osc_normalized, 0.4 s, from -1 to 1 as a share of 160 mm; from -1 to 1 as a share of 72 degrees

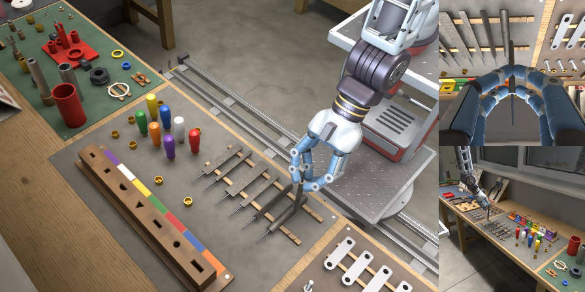R 662 98 152, 48 0 -88, 0 100 0, 0, tips 18 -5 146, 18 8 146, -18 12 147, -18 -12 147. Camera 1086 286 786, -44 -45 -78, -72 69 0

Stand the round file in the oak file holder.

[0.527, -0.290, 0.126, -0.002, -0.119, 0.001, 1.00, 0.000, 0.000, 0.000, 0.000, 0.000, 0.000, 0.000, 0.000, 0.000, 0.000, 0.000, 0.000]
